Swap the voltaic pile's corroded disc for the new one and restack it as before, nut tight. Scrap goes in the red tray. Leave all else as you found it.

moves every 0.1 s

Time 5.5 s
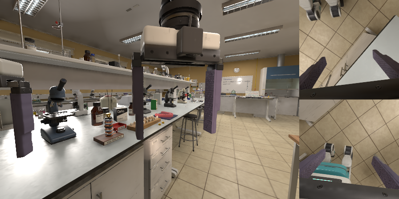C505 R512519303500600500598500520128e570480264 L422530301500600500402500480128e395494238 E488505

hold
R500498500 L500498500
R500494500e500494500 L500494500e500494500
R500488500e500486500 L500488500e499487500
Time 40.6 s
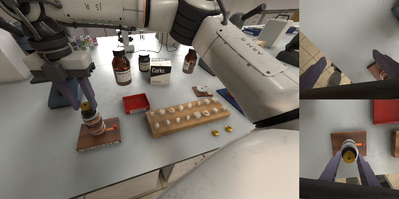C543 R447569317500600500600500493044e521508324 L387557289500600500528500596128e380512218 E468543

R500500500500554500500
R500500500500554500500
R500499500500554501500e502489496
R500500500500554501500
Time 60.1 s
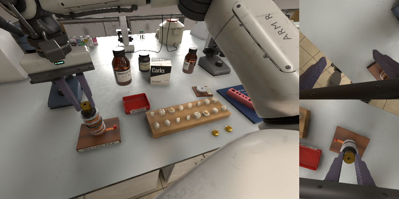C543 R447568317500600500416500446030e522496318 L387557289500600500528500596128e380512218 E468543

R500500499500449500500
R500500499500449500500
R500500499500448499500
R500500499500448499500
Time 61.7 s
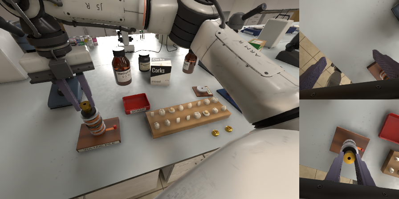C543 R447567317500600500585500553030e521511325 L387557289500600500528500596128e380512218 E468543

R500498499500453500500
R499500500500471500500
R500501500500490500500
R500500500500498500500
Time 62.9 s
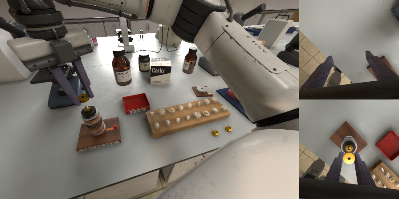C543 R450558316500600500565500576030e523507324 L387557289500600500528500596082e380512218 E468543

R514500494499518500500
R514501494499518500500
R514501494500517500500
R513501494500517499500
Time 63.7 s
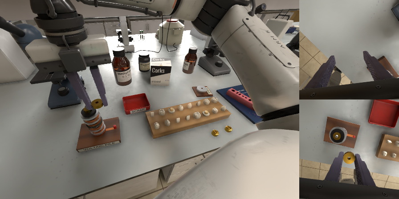C543 R462559310500600501595500531030e534505327 L387557290500600500528500596078e380512218 E468543

R514501494499518500500
R514501494500518500500 L501500500
R513501494500517499500e512493499 L507500503
R513501494500517499500 L515500507
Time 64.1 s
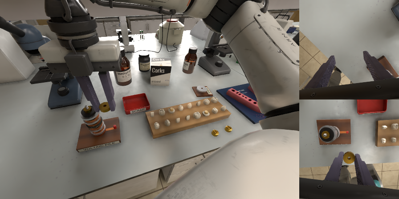C543 R468560308500600500600500504030e540503328 L388557290500600500528500596078e380512219 E468543

R514501494500518500500 L525500512
R514501494500518500500 L534501516
R514501494499517500500 L539501518e512493522
R513501494499517500500 L541501519e514493524
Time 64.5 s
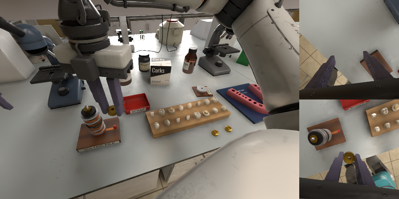C543 R474560305500600500597500477030e546501327 L402557296500600500528500596078e384510226 E468543

R513502494500518500500 L542501519e516494525
R514503494500518500500 L542502520e518495526
R514505494500517500500 L542501520e520495526
R513506494500517500500 L542501520e521496526
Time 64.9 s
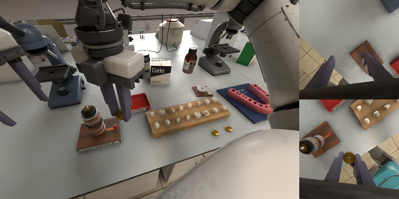C543 R480562302500600500588500452030e551499327 L420558305500600500528500596078e392508238 E468543

R513508494500517499500 L541501519e523496526
R514511494499518500500 L541502519e525497525
R514515494499518500500 L539501518e526497524
R513521495500517500500 L536501516
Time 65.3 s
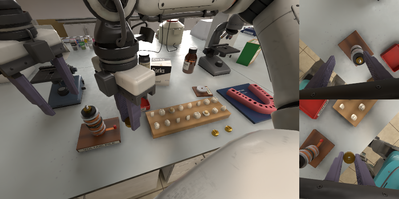C543 R486567299500600500571500430030e557499327 L438558313500600500528501596078e403506249 E468543

R511533495500514500500 L527501512
R508545496500511500500 L516501508
R504550498500506500500e495515507 L507500505
R501551499
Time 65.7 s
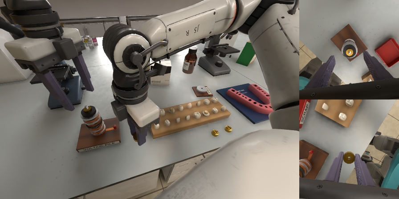C543 R490585298500600500559500419030e557505329 L447559317500600500528500596078e409507254 E468543

R500550500 L500500500
R500547500
R500536500
R500524500
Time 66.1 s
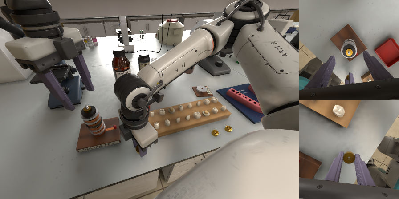C543 R490605298500600500559500419030e552514333 L447559317500600500528500596078e410507254 E468543

R500516500
R500511500e495502500
Re497498499
R500501500
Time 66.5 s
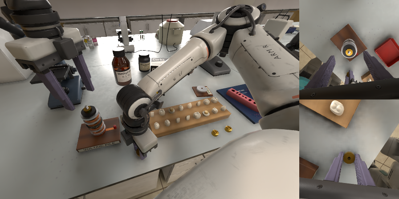C543 R490611298500600500559500419030e551516334 L447559317500600500528500596078e409507254 E468543

hold
hold
R500501500500500500525 L500508500
L500518500
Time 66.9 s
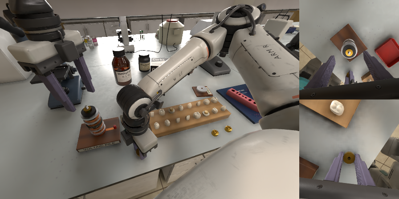C543 R490611298500600500559500419030e550516334 L447561317500600500528500596078e409507254 E468543

L500529501
L500536501e494514502
L500539500e493515501
L500537500e494516502
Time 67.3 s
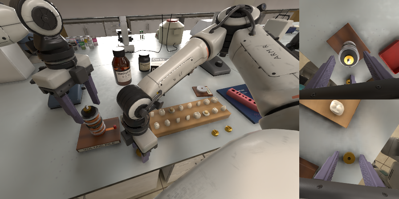C543 R490611298500600500559500419055e550516334 L447577318500600500528500596078e406514255 E468543

L500529500e496513502
L500520500
L500510500
hold
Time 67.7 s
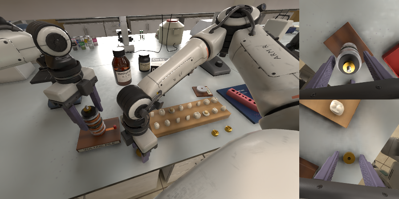C543 R490611298500600500559500419055e550516334 L447584318500600500528500596078e405518255 E468543

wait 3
L500500500500500500460
L500500500500500500460
L500500500500500500460
L500500500500500500460
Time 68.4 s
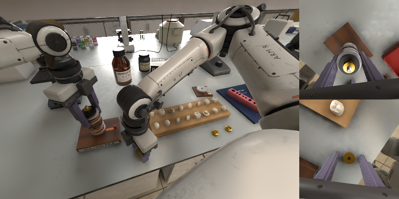C543 R490611298500600500559500419055e550516334 L447584318500600500528500596055e405518255 E468543

L500500500500500500490
L500500500500500500490
L500497500500500500490
L500491500
R500495500 L500481500
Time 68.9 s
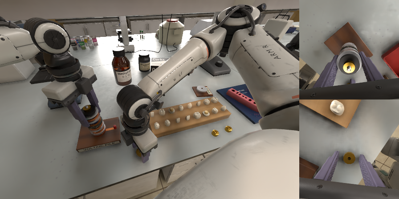C543 R490611298500600500559500419055e551516333 L447582317500600500528500596056e405518255 E468543

R500487500 L501472500
R500477500 L501468500
R500467500 L500465500
R500459500 L497464499e506481496
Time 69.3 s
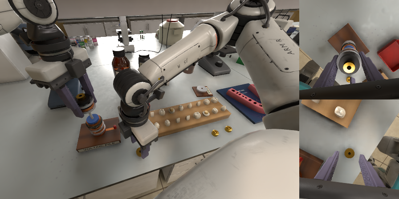C543 R490599298500600500559500419055e554512332 L447568317500600500528500596056e407512255 E468543

R498454500 L493463496e503481494
R496450501 L482470491e493487488
R494449503 L466481485e480493480
R491451504 L456491480e471499474
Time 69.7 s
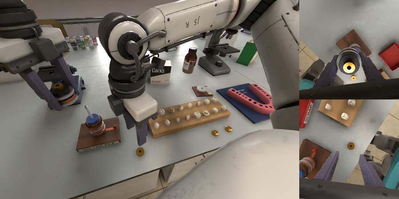C543 R488577299499600500559500419055e557503328 L436557313500600500528500596056e403506249 E468543

R486452505 L453496478e470502472
R480457508 L452499478e472504470
R471465513 L452499478e475505470
R462475517 L452498478e478506472
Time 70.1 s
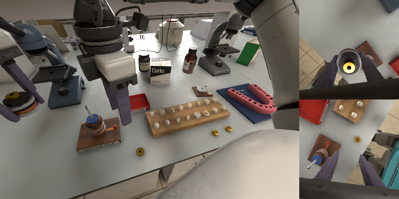C543 R477559304500600500559500419055e552496325 L415557303500600500528500596056e391508236 E468543

R457484519 L453499478e481505472
R455492521 L454499479e484504473
R454497522 L455498480
R456502520 L461502482
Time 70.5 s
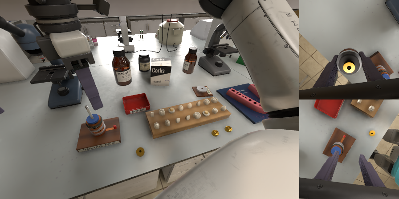C543 R458555312501600499559499419055e534496322 L394558294500600500528500596056e383511224 E468543

R460507518 L471509486
R470512514 L482512491
R485516508 L492512496
R496513504 L499508499
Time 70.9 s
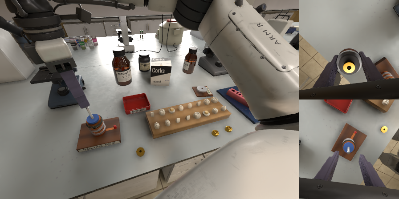C543 R447561317501600500559499419055e522500320 L387563290500600500528500596056e380515218 E468543

R500506501
hold
R500500500 L500498500
hold
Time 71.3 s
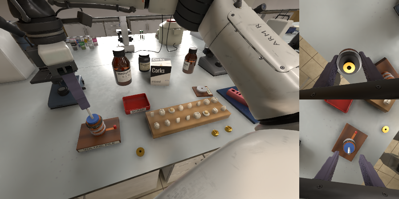C543 R447562317500600500559500419055e522501320 L387564291500600500528500596056e379515218 E468543

R500503500500500500514
R500510500
R500519500
R500527500
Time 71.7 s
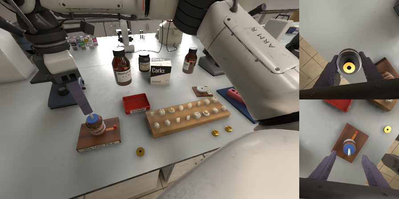C543 R447568317500600500559500419069e522502321 L387564291500600500528500596056e379515218 E468543

R500533500e500510505
R500535500
R500531499
R501524500
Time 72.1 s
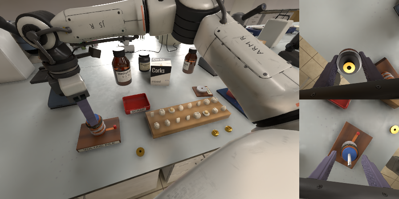C543 R447582317500600500559500419069e521508324 L387564291500600500528500596056e379515218 E468543

R501517500
R500512500
R500508500
hold
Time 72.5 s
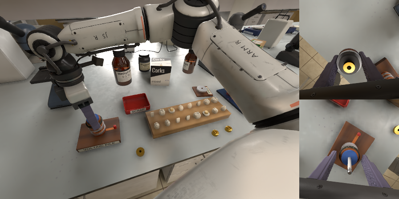C543 R447587317500600500559500419069e521510325 L387564291500600500528500596056e379515218 E468543

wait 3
R500500500500500500460
R500500500500500500460
R500500500500500500460
hold
hold
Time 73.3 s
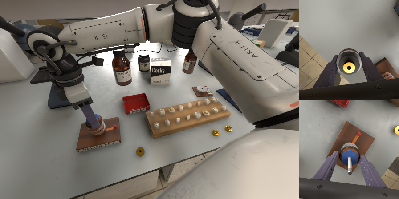C543 R447587318500600500559500419049e521510325 L387564291500600500528500596056e379515218 E468543

R501500499500500500460
R500498500500500500490
R500491500500500500490
R500482500500500500490
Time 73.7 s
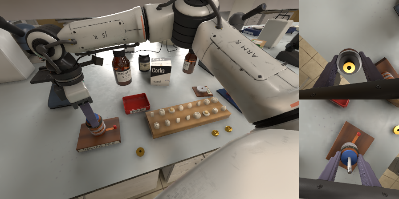C543 R447585317500600500559500419046e521510324 L388564291500600500528500596056e379515218 E468543

R500472500
R500465500
R500461500
R502462501
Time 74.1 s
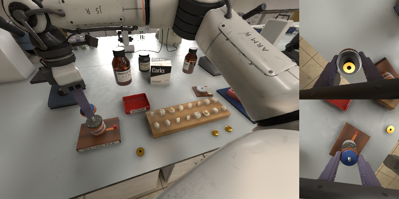C543 R447571317500600499559499419046e522504322 L387564291500600500528500596056e379515218 E468543

R510464505
R521469512
R534483519e533491508
R543497524e543498513
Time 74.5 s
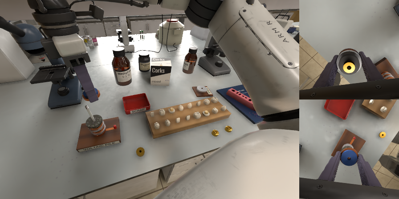C543 R455559322500600500559500419046e531499323 L388564291500600500528500596056e379515218 E468543

R547503526e546503513
R548503527
R548503527
R548503526
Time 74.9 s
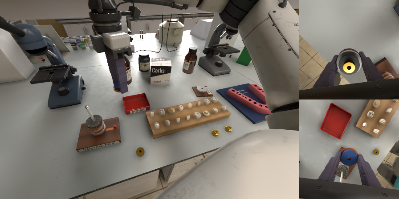C543 R476560334499600500559500419046e551502328 L387564291500600500528500596056e379515218 E468543

R548503526
R548503527e541508499
R547503527
R547503526
